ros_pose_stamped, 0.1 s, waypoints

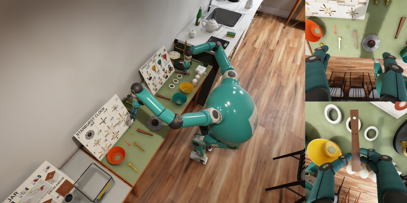R 483 -200 134, 0 0 -100, 45 -89 0, 16, tips 0 -18 145, 12 15 147, -12 16 147. L 519 480 292, 0 0 -100, 0 -100 0, 126, tips 0 75 145, 12 -74 147, -12 -74 147. Base. Camera 70 1000 1298, 33 -51 -80, -84 -54 0
right_pose: {position: {x: 0.4832, y: -0.2004, z: 0.1338}, orientation: {x: -0.973, y: -0.232, z: 0.000, w: 0.001}}
right_gripper: {position: 0.0162}
right_thumb: {thumb_x: 0.0000, thumb_y: -0.0177, thumb_z: 0.1451}
right_index: {index_x: 0.0115, index_y: 0.0151, index_z: 0.1465}
right_middle: {middle_x: -0.0115, middle_y: 0.0162, middle_z: 0.1469}
left_pose: {position: {x: 0.5185, y: 0.4803, z: 0.2916}, orientation: {x: 1.000, y: 0.000, z: 0.000, w: 0.000}}
left_gripper: {position: 0.1261}
left_thumb: {thumb_x: 0.0000, thumb_y: 0.0751, thumb_z: 0.1454}
left_index: {index_x: 0.0115, index_y: -0.0741, index_z: 0.1465}
left_middle: {middle_x: -0.0115, middle_y: -0.0741, middle_z: 0.1465}
base: {forward: 0.0000, left: 0.0000, turn_left: 0.000}

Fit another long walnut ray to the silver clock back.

right_pose: {position: {x: 0.4909, y: -0.1884, z: 0.1322}, orientation: {x: -0.994, y: -0.109, z: -0.002, w: 0.004}}
right_gripper: {position: 0.0014}
right_thumb: {thumb_x: 0.0000, thumb_y: -0.0070, thumb_z: 0.1415}
right_index: {index_x: 0.0115, index_y: 0.0077, index_z: 0.1440}
right_middle: {middle_x: -0.0115, middle_y: 0.0074, middle_z: 0.1442}
left_pose: {position: {x: 0.5185, y: 0.4797, z: 0.2911}, orientation: {x: 1.000, y: 0.000, z: 0.000, w: 0.000}}
